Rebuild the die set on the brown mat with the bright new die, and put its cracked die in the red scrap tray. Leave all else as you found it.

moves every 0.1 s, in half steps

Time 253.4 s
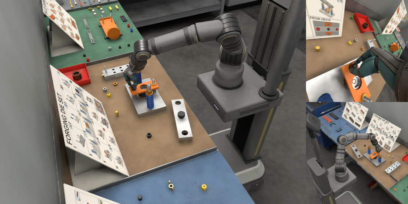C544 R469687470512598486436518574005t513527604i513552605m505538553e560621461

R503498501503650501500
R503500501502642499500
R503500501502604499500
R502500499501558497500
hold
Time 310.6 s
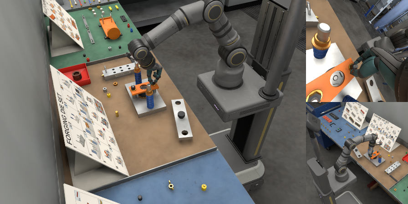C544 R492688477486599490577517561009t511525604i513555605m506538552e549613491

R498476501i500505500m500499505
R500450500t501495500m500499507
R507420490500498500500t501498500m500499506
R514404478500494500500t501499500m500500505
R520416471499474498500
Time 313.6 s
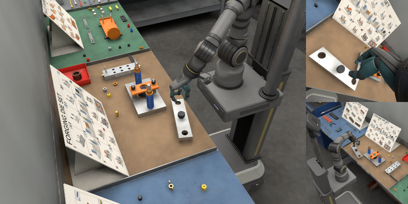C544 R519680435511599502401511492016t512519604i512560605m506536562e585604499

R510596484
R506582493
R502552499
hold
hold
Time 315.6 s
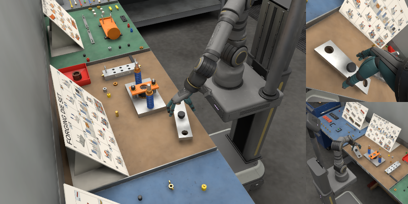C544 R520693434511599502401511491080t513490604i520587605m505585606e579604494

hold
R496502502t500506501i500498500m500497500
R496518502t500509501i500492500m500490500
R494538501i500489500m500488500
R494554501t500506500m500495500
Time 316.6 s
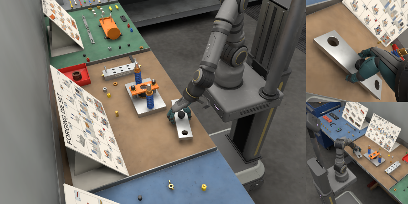C544 R520706434511599502401511491054t513506605i520572605m505573605e571605490

Rt500497500i500496500m500495500
R498500501500498500500i500495500m500495500
Ri500495500m500495500
R500500500500500500500i500495500m500495500
Rt500498500i500495500m500495500
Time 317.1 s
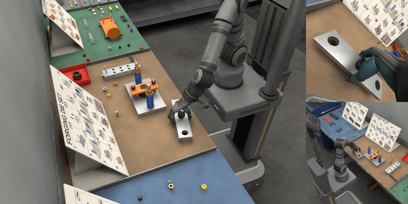C544 R520706434511599502401511491049t513503605i520565605m505565605e571605490

R501500502500500500500i500495500m500495500
Ri501500500m500495500
R499498503500500500500t500498500i500501500m500495500
Rm500495500
Rm500495500
Rt500502500i500498499m500498499
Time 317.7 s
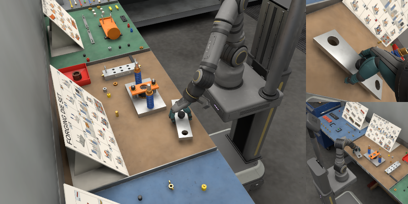C544 R520706434511599502401511491048t513500605i520565606m505558606e571605490

Rt501511501i500493499m500495498
Rt501520499i499490498m500492496
Rt501522498i499489498m500490496
Rt501520498i499488498m499489497
R500498500t501519498i499487498m499488497
R500496500
R500494500
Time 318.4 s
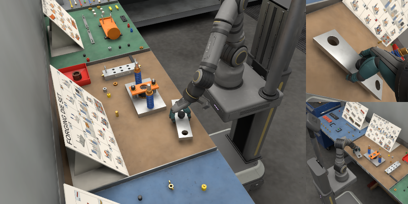C544 R519706434511599502401511491038t513507605i520561605m505555605e571605489

R500490500
R500486500
R500482500
R498478501
R498476501
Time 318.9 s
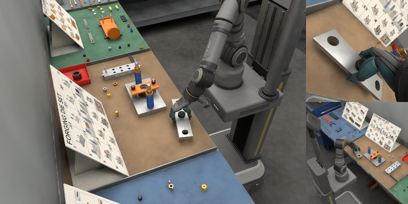C544 R520705434511599502401511491038t513507605i520561605m505555605e572605490

R498474501t500521498
R498464501
R498462501
R498454501
R498448501
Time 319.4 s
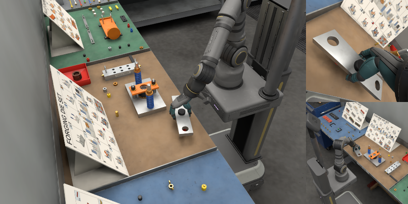C544 R520699434511599502401511491038t513507605i520561605m505555605e575605492

R498436501
R498424501500498500500
R497406503
R495384504499496498500
R483368515499492498500
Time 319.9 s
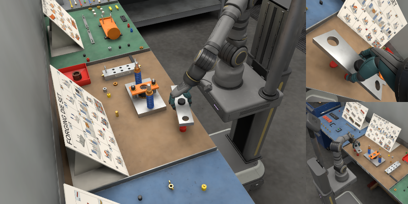C544 R519683434511599502401511490038t513507605i520561605m505555605e582604497

R463364535499488498500
R439380559500486500500
R414410582500484500500
R400442597500482500500
R390468604500482500500
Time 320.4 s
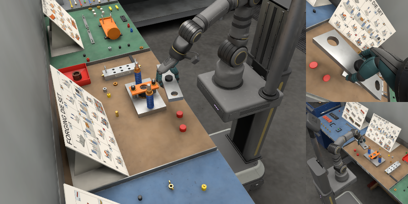C544 R505665447512599503403512479038t513507605i520561605m505555605e587604502

R389484607500482500500
R388490610500482500500
R392496605501484502500
R402502597501486502500
R424514575501488502500
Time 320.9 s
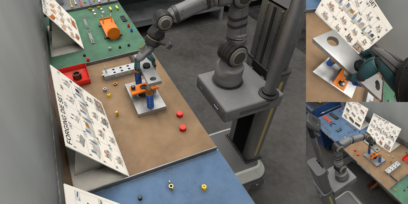C544 R484665469512599504406512468038t513507605i520561605m505555605e578604500

R454528548
R480532523
R494522507
hold
hold
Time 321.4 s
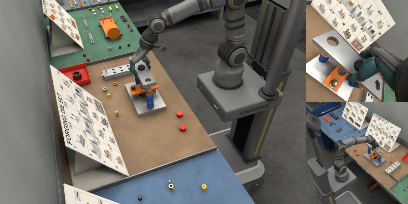C544 R480671473511599505407512466038t513507605i520561605m505555605e573604498

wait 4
R503490501
R504490500
hold
hold
hold
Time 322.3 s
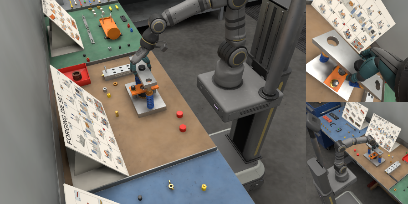C544 R480671473511599505407512466038t513507605i520561605m505555605e574604499

R500498504
R499504507
R499514507
R500518504
R501520502
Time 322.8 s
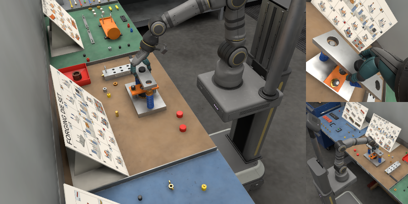C544 R480675474511599505407512466038t513507605i520561605m505555605e573604498

R501518502
R500510500
hold
R500494500
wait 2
R499492503
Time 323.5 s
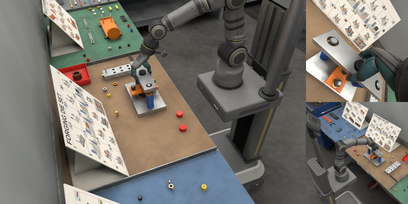C544 R480678473511599505407512466038t513507605i520561605m505555605e572604498

R498494501498498501500
R498498501
R498502501
R501504502
R501504502
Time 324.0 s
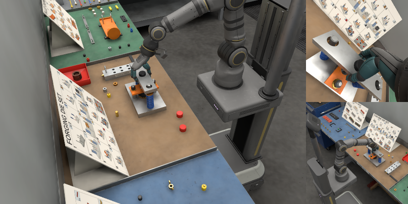C544 R480680473511599504407511465038t513507605i520561605m505555605e571605498

R501504502
R501504502
R501504502
R500504500
R500504500
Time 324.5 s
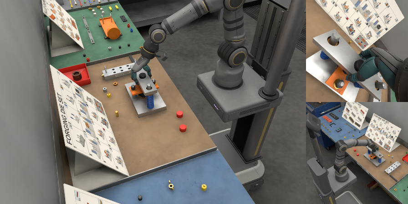C544 R480683473510599504407511465038t513507605i520561605m505555605e570605498

R500504500
R501502502
hold
hold
hold
R500490500
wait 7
R501502502t500515499i499491498m500493497
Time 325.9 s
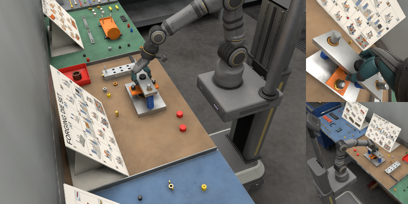C544 R480684473511599504407511465038t513507605i520560605m505555605e570605497

R501504502500502500500t500504500i500497500m500498500
Rt500499500i500501500m500501500
R501502502499500498500t500499500i500502500m500501500
Rt500499500i500502500m500501500
R498502501t500498500i500502500m500502500
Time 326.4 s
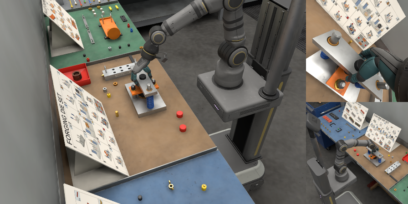C544 R480684473511599504407511465043t513504605i520563605m505557605e570605497

Rt500494500i500508500m500508500
R498496501t500490500i500512500m500517500
R498476501t500493500m500516500
R500450500t500496499
R502420499t500497499i500499500m500497499
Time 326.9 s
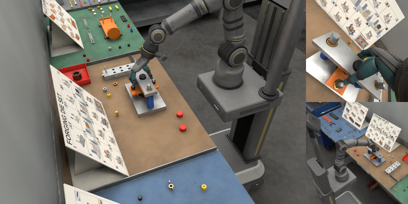C544 R480681473511599503407511465065t513497605i520575605m505574605e570605498

R506400493t500508501i500494500m500490499
R521386475500502500500t500501500i500498500m500499500
R540382453501506502500t500505500i500495500m500497501
R564402424500512504500t500508499i500495500m500499500
R583432404499516507500t500509499
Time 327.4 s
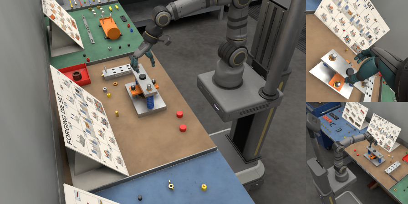C544 R485660467510599503406510468052t513503605i520569605m505568605e579604500

R596466389499520507500t500509500m500499500
R604486381499520507500t500505500i500495500m500496500
R605496379499520507500t500501500i500499500m501500500
R605502379497520508500t500504500i500499500m500499500
R602518382497520508500t500501500i500502500m500502500
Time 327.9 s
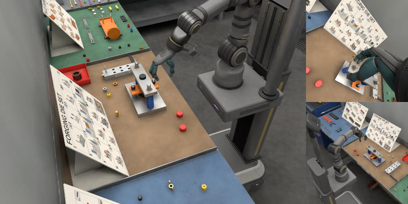C544 R505656443504600502402505481041t513511605i520565605m506566605e587604501

R596540389497520508500
R580578407498516505500m500501500
R559610433
R535638462
R518648483
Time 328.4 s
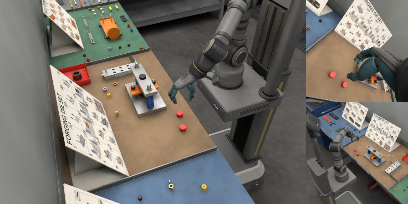C544 R520672425500600501400500491041t513512605i520566605m505567605e582604496

R506642495
R503626501
R501600502
R499574503
R499542503
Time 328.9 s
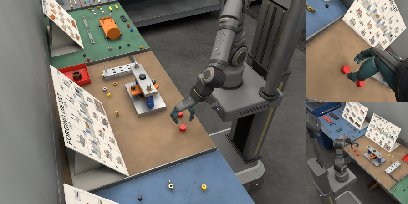C544 R521696424501600501400501490042t513512605i520566605m505567605e572605489

R498520501
hold
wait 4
R496498502
R495500503
hold
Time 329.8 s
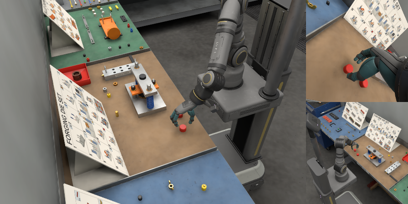C544 R521699424501600501400501490042t513512605i520566605m505567605e571606488

hold
hold
hold
R498518501
R498534501
R498542501
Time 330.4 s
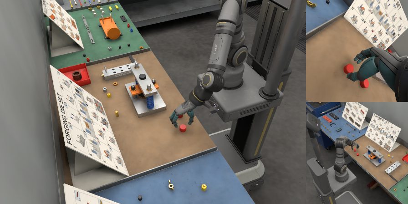C544 R521701424501600501400501490042t513512605i520566605m505567605e570606487

R498536501t500503500i500497500m500497500
R501524502t500505500i500495500m500495500
Rt500505500i500495500m500495500
Rt500505500i500495500m500495500
R498500501t500505500i500495500m500495500
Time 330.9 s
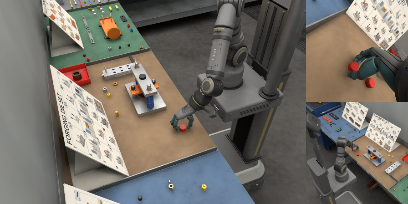C544 R521706424501600501400501490031t513517605i520561605m505561605e567607485

Rt500505500i500495500m500495500
Rt500505500i500495500m500495500
Rt500505500i500494500m500495500
Rt500500499i500500499m500495500
Rt500507498i499497499m500498499
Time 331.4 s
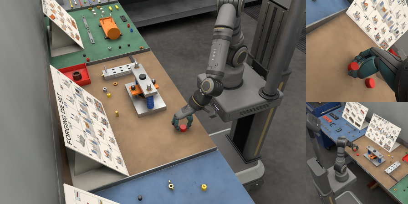C544 R521706424501600501400501490023t513520605i520556606m505555606e567607485

Rt501514496i499494498m500496498
hold
hold
R498472501
R498446501
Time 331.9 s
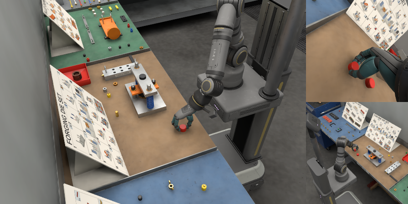C544 R521706424501600501400501490021t513522604i520556605m505555605e567607485

R498416501m500495498
R498400501
R498378501
R495358503
R484346512i499493498
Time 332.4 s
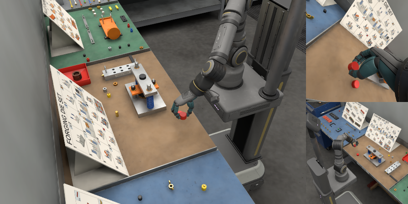C544 R520685424500600500400500491021t513522604i520556605m506555605e578604493

R465348529t501514496i499492498m499494497
R433374555t501516496m499493497
R406408579i498491498
R384448598
R375476607
